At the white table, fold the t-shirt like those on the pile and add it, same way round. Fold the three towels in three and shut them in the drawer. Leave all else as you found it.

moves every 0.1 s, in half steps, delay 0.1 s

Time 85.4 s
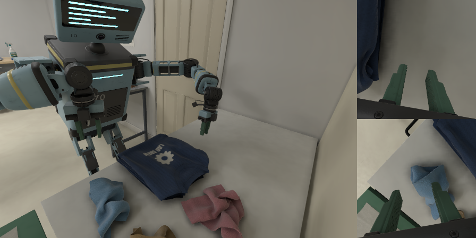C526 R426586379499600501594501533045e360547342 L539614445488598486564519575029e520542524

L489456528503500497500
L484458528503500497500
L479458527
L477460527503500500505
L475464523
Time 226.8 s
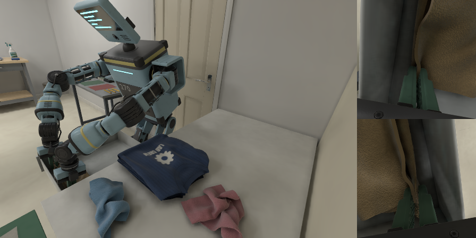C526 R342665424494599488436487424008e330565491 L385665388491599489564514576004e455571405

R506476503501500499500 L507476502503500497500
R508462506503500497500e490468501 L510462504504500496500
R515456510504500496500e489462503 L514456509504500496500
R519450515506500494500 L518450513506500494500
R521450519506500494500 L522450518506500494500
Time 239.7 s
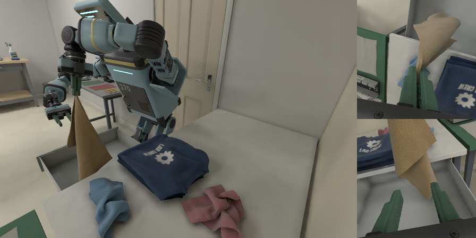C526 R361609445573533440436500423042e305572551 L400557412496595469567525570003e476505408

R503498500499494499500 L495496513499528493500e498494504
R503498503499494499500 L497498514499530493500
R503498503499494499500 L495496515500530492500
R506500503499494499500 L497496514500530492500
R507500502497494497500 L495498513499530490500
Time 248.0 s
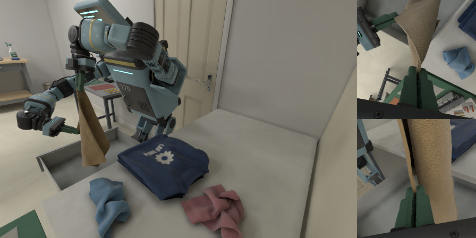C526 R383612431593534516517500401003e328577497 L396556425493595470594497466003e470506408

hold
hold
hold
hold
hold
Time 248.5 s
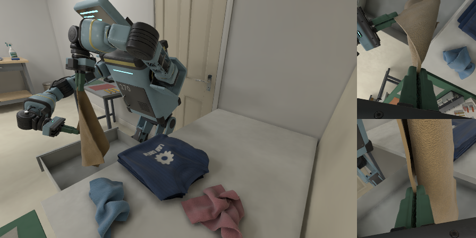C526 R383612431593534516517500401003e328577497 L396556425493595470594497466003e470506408

hold
hold
hold
R496494504501504507500 L503496497501496501500
R490486510503508511500e468474519 L509492495503490500500
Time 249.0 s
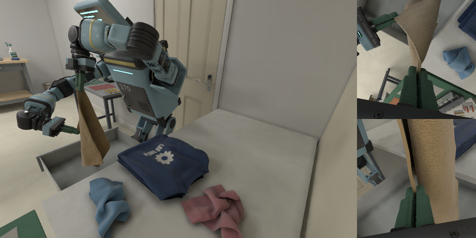C526 R383612431593534516517500401003e328577497 L396556425493595470594497466003e470506408

R484476515505510517500 L514488492504482502500
R483472519507514521500 L516488491506478503500
R480468522506516524500 L517488489507476502500
R478466523508516526500 L519490488507474502500
R478462523506518527500 L520492486508472503500e520494501
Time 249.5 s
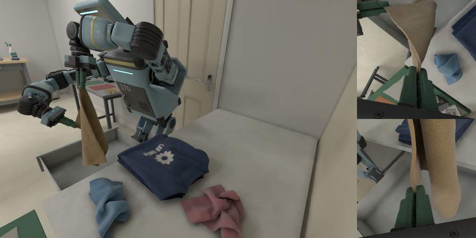C526 R378605436586551507504507400003e318567505 L400553422496597474599500484003e474506408

R481462524506518527500 L519494488508472503500
R481462524508518526500 L517496489508472503500
R481464524508518526500 L517498489506472503500
R482464522508518526500 L517502489506472503500
R484462521509516527500 L516504491508472503500
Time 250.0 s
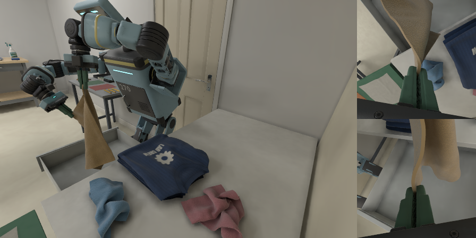C526 R373595442571570498485512402003e310552515 L405552419499598480599503510003e479506407

R485462519508516528500 L514508492508472503500
R485464519508518528500 L513510490508472503500
R487464521508518526500 L512512492508472503500
R488464519508516526500e505438511 L510516493508472503500
R488466517508516526500 L511520495507472502500
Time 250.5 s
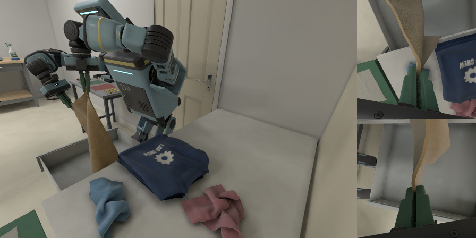C526 R369585447550586493466513407003e308537520 L409555417500599488593504536003e483508405

R490466515508518528500 L510520496507474502500
R493468515508518528500 L507524496507474504500
R494466514506518527500 L506524497507472504500
R495468515508516526500 L506526497508472503500e511506497
R495468513508516526500 L504528499508472503500e510510496
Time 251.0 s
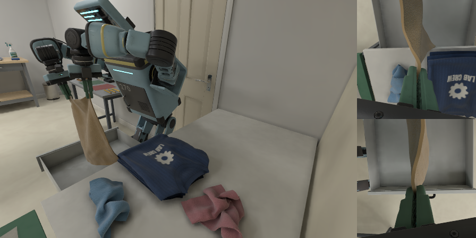C526 R367576451526596493448507415003e312522521 L411561416499600496581503559003e487511403

R497470511508516526500 L501526499506474503500e509512495
R498472510506516524500 L500524500506476503500e506512494
R498478507505512520500 L500520503506480503500e507508496
R498484504504510513500 L500516503504486502500
R500492503501506507500 L500508500
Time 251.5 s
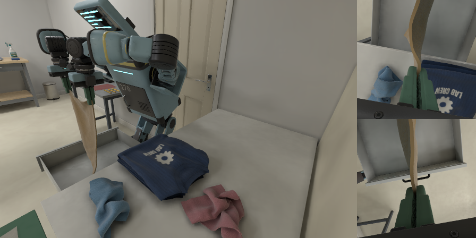C526 R366569454504600497437500422003e318510519 L411568416497600501566501575003e489514402

R500498500
L500500500
hold
hold
hold
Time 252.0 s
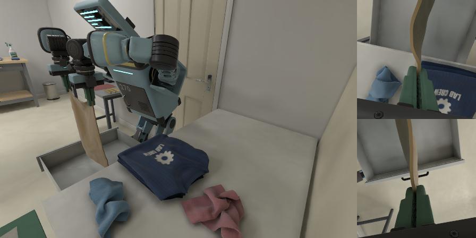C526 R366568454502600497436499424003e319509518 L411568416497600502565501576003e489514402

hold
hold
hold
hold
hold
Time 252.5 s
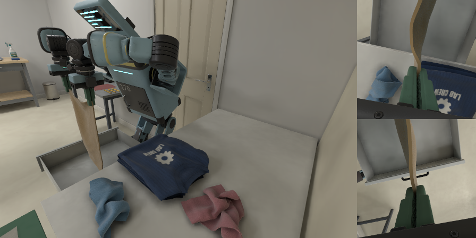C526 R366568454502600497436499424003e319509518 L411568416497600502565501576003e489514402

hold
hold
hold
hold
hold
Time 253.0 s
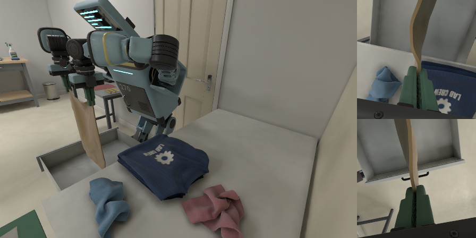C526 R366568454502600497436499424003e319509518 L411568416497600502565501576003e489514402

hold
hold
hold
hold
hold
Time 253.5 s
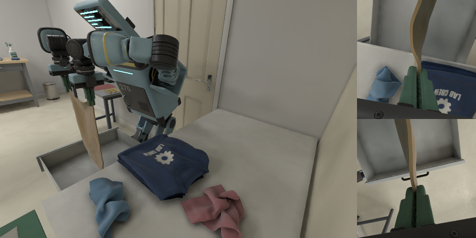C526 R366568454502600497436499424003e319509518 L411568416497600502565501576003e489514402

hold
hold
hold
hold
hold
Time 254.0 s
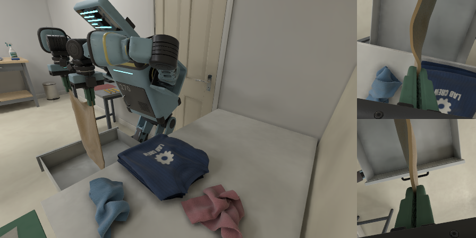C526 R366568454502600497436499424003e319509518 L411568416497600502565501576003e489514402

hold
hold
hold
hold
hold
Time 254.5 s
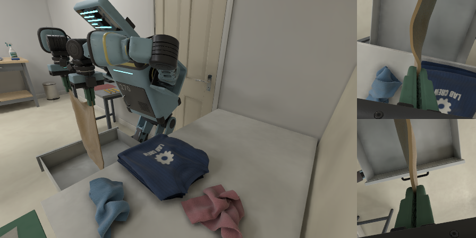C526 R366568454502600497436499424003e319509518 L411568416497600502565501576003e489514402

hold
hold
hold
R497510497501500499500 L496510496501498499500
R492520491 L492520491
R485530484 L486530483
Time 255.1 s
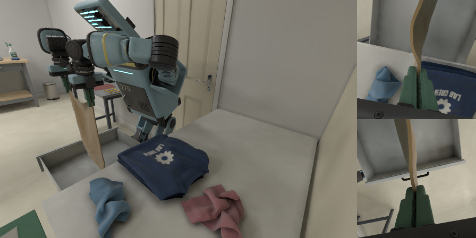C526 R365570454503600498436500423003e319509518 L411570415498600502565500576003e489514402

R482532478 L482534478
R478534474 L478536474
R474534470e502516482 L474534470
R470532465e505514479 L471532467
R468528464500500500500 L470528462
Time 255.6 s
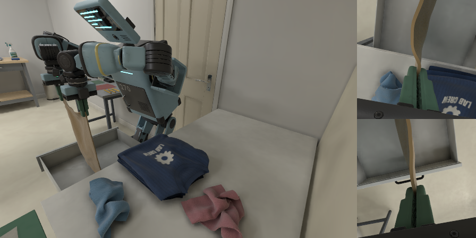C526 R359579447503600498436500423003e318514514 L405579408498600503565499576003e484519400

R467524462 L468524461
R468522461 L467522462
R468524461 L467524462
R468526464 L470526462e467512501
R468526464 L470526462
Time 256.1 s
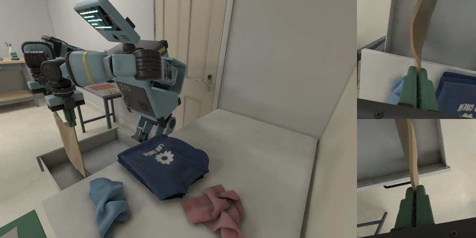C526 R351586437503600499436501423003e319520508 L396586398498600503565499576003e475525399

R468526464 L470526462
R468526464 L470526462
R468528464 L470526462
R471528464 L470528465
R471530464 L471530467
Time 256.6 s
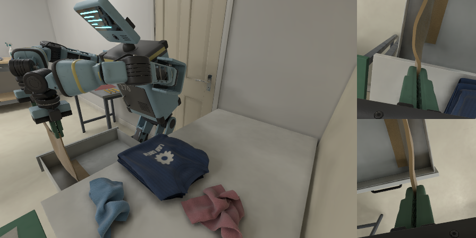C526 R342593427503600499436501423003e321526502 L388593388498600503565499576003e466530400

R470532465 L471532467
R471532467 L471534467
R474532470 L473532468
R477530473 L478528471
R482526478 L482524478
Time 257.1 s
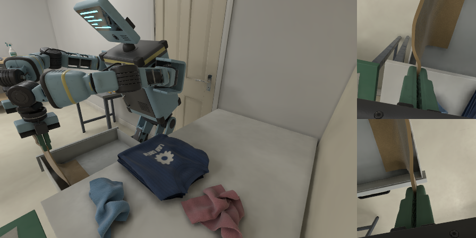C526 R335601418503600499436501423003e324534495 L380601379498600503565499576003e455537402

R488520484 L488518484
R495510491 L493510493
R497502497
hold
hold
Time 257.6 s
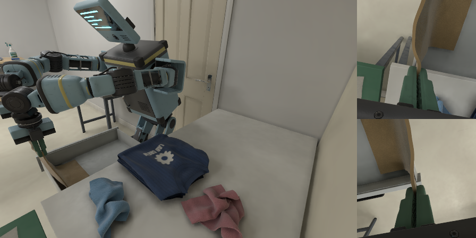C526 R332605415503600498436501423003e326538492 L378605376498600502565500576003e450541404

hold
hold
L500500500
hold
hold
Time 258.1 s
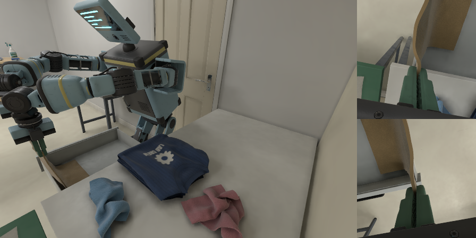C526 R332605415503600498436501423003e326538492 L378605376498600502565500576003e450541404

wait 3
R507502507500502500500 L507502507
R515502519e490486512 L514504517
R523504527 L523506527
R529508533 L530508535
R532514539 L534514539
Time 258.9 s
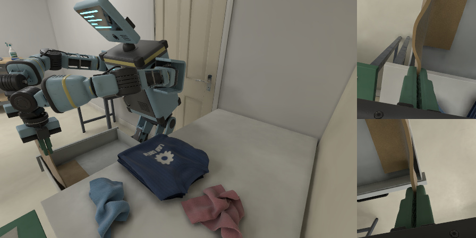C526 R336606419503600498435500424003e324535495 L382606381497600502565500576003e455540402

R533516540 L533518540e543488487
R533522540500502500500 L533524540
R533528538 L533526538
R529532533 L530532535
R526538530 L527538532
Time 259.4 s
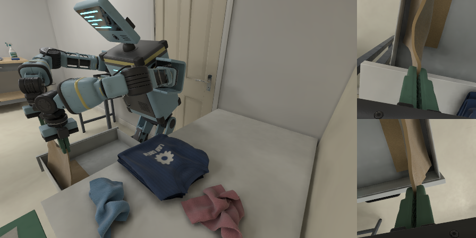C526 R345612430503600498435500424003e320535501 L391612391497600502565500576003e466538398

R523544527 L525544529
R523546527e496510504 L523544527
R523544527e497506503 L522544526
R522542526 L523544527
R525542529 L526542530
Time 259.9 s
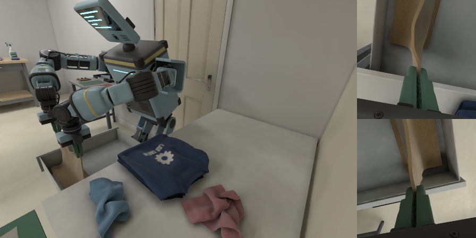C526 R352623438503600498435500424003e318537502 L397623399498600502565500576003e471542397

R526540530 L525538532
R529536533 L527536535e514508498
R530534535 L529534536e514506498
R529534533 L530532535e514508498
R526536530 L526536530e511514497
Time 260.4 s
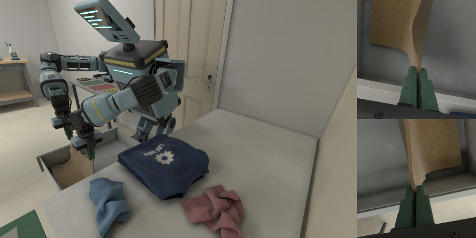C526 R359633446503600498435500424003e317541502 L404634408497600502565500576003e474545396

R507534510 L508534509e497516500
R486530485 L489532486
R471522467 L471522467
R467518460 L466516461
R466518458499500501500 L464518459
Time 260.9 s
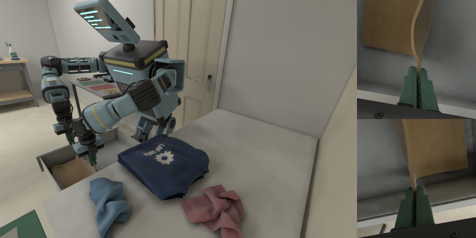C526 R357641444503600498435501424003e318546501 L403641406498600503564499576003e473550396

R467524462 L467524460
R468530464 L471532464499500501500
R473538468499500501500 L473538468497500503500
R475542471497500503500 L475542471496500504500
R475544471496500504500 L477542473
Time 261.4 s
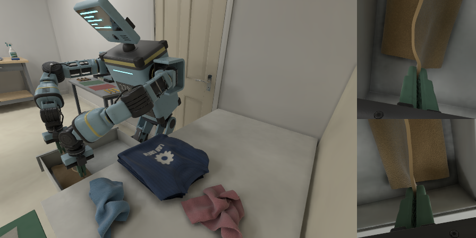C526 R349649435502600498435500424003e321554497 L395650396497600502565501576003e465557398

R475544471496500504500 L477544470497498503500
R475542471496502504500 L475542471496498504500
R475540474496502504500 L477540473496500504500
R477536475494500503500 L478536474496500504500
R482530478 L482530478
